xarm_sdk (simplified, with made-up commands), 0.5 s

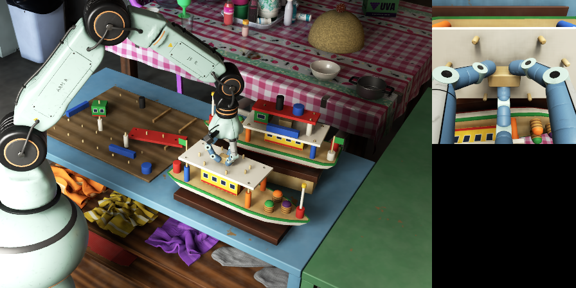R 384 -351 173, 0 0 -100, 49 87 1, 24, tips 0 -20 145, 15 7 145, -20 11 147. Base. Camera -726 -1010 1124, 70 43 -57, 54 -84 3
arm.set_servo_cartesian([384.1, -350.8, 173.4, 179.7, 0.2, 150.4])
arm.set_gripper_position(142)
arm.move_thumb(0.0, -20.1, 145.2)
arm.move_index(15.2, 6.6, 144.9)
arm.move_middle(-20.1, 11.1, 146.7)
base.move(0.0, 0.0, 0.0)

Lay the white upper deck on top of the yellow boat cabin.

arm.set_servo_cartesian([383.4, -351.0, 162.7, 178.6, 1.1, 150.0])
arm.set_gripper_position(55)
arm.move_thumb(0.0, -17.9, 144.3)
arm.move_index(10.9, 6.9, 143.6)
arm.move_middle(-12.1, 6.8, 143.6)
